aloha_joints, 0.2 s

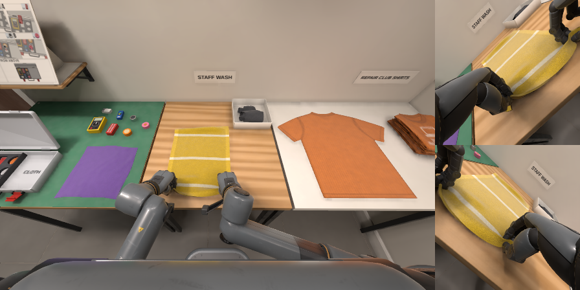R joints 3 33 -67 123 -23 -76 68, 374 -23 815, 7 1 -100, 99 12 7, 1, tips 18 44 118, 25 62 122, 6 61 122, -13 40 63. L joints -32 16 -25 134 -6 -60 13, 375 183 819, 4 0 -100, -98 17 -3, 0, tips 17 -46 120, 25 -59 125, 6 -59 125, -13 -52 121. Torso joints 687. Base. Head 0 53. Camera 123 0 1434, 61 0 -80, 0 -100 0
[-0.558, 0.277, -0.442, 2.331, -0.113, -1.053, 0.221, 0.00, 0.017, -0.046, 0.120, 0.025, -0.059, 0.125, 0.006, -0.059, 0.125, -0.013, -0.052, 0.121, 0.055, 0.578, -1.162, 2.146, -0.393, -1.328, 1.195, 0.01, 0.018, 0.044, 0.118, 0.025, 0.062, 0.122, 0.006, 0.061, 0.122, -0.013, 0.040, 0.063, 0.687, 0.000, 0.000, 0.000, 0.000, 0.920]

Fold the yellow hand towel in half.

[-0.554, 0.277, -0.440, 2.321, -0.110, -1.052, 0.220, 0.00, 0.021, -0.067, 0.109, 0.023, -0.039, 0.117, 0.006, -0.048, 0.120, -0.013, -0.053, 0.121, 0.061, 0.574, -1.157, 2.138, -0.384, -1.327, 1.191, 0.00, 0.020, 0.058, 0.112, 0.024, 0.050, 0.119, 0.006, 0.052, 0.118, -0.013, 0.040, 0.060, 0.687, 0.000, 0.000, 0.000, 0.001, 0.920]
